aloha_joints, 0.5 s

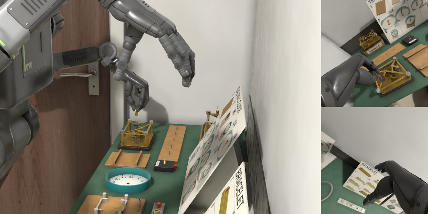R joints 77 69 -37 109 -104 100 -149, 428 -371 434, 0 0 -100, 100 0 0, 96, tips 15 -12 123, 21 106 124, 4 106 125, -13 107 122, -28 104 102. L joints -44 39 50 121 72 -64 -14, 248 472 121, 4 -12 -99, -100 4 -4, 0, tips 16 -40 124, 25 -52 125, 7 -52 125, -10 -43 56, -22 -42 51. Torso joints 386. Base. Camera 548 -1180 621, -12 95 -28, 99 14 2
[-0.771, 0.673, 0.867, 2.105, 1.265, -1.116, -0.236, 0.00, 0.016, -0.040, 0.124, 0.025, -0.052, 0.125, 0.007, -0.052, 0.125, -0.010, -0.043, 0.056, -0.022, -0.042, 0.051, 1.340, 1.203, -0.646, 1.904, -1.811, 1.737, -2.595, 1.00, 0.015, -0.012, 0.123, 0.021, 0.106, 0.124, 0.004, 0.106, 0.125, -0.013, 0.107, 0.122, -0.028, 0.104, 0.102, 0.386, 0.000, 0.000, 0.000]

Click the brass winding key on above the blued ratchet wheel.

[-0.767, 0.675, 0.861, 2.104, 1.261, -1.115, -0.233, 0.00, 0.019, -0.058, 0.116, 0.021, -0.042, 0.121, 0.006, -0.041, 0.119, -0.010, -0.043, 0.056, -0.022, -0.041, 0.051, 1.340, 1.202, -0.646, 1.904, -1.811, 1.737, -2.595, 1.00, 0.015, -0.012, 0.123, 0.021, 0.106, 0.124, 0.004, 0.106, 0.125, -0.013, 0.107, 0.122, -0.028, 0.104, 0.102, 0.386, 0.000, 0.000, 0.000]
